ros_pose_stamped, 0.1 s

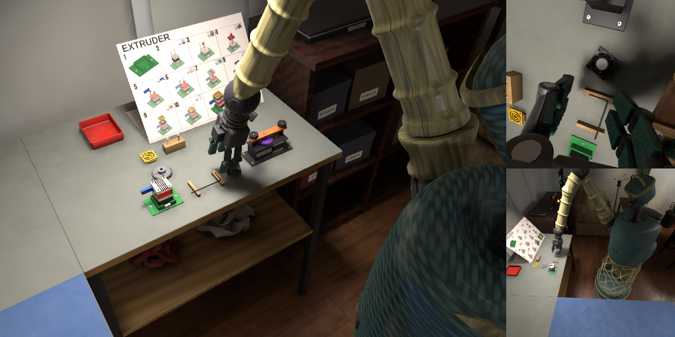R 588 -422 75, 25 -9 -96, -68 69 -24, 55. Base. Camera 293 447 895, 17 -71 -68, -97 -26 2
pose: {position: {x: 0.5876, y: -0.4219, z: 0.0754}, orientation: {x: -0.384, y: 0.913, z: -0.091, w: 0.099}}
gripper: {position: 0.0552}
base: {forward: 0.0000, left: 0.0000, turn_left: 0.000}

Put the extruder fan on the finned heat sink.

pose: {position: {x: 0.5707, y: -0.4402, z: 0.0670}, orientation: {x: -0.280, y: 0.951, z: -0.082, w: 0.099}}
base: {forward: 0.0002, left: 0.0000, turn_left: 0.000}
